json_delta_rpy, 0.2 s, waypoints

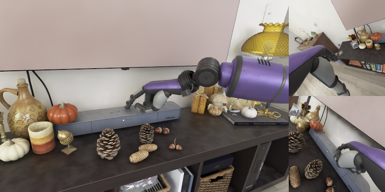R 736 -711 59, 25 -4 -97, 93 -27 25, 0, tips 58 137 165, 52 196 211, 9 71 112, -17 66 103, -38 66 95. L 762 -4 404, 0 0 -100, -100 0 0, 168, tips 26 19 216, 37 -182 218, 7 -183 219, -22 -184 213, -49 -181 180. Camera 504 -58 424, 34 -87 -35, -92 -38 5

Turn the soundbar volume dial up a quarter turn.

{"right": {"position": {"x": 1.9, "y": 18.7, "z": -13.6}, "rotation": {"roll": -0.7, "pitch": 4.4, "yaw": -9.5}, "thumb": {"thumb_x": -0.3, "thumb_y": -0.5, "thumb_z": 0.6}, "index": {"index_x": -2.1, "index_y": -6.4, "index_z": 3.0}, "middle": {"middle_x": 0.0, "middle_y": 0.0, "middle_z": -0.1}, "ring": {"ring_x": -0.2, "ring_y": 0.2, "ring_z": 0.2}, "little": {"little_x": 0.3, "little_y": -0.2, "little_z": 0.8}}, "left": {"position": {"x": 0.8, "y": -0.6, "z": -0.2}, "rotation": {"roll": 0.0, "pitch": -0.1, "yaw": 0.0}}}
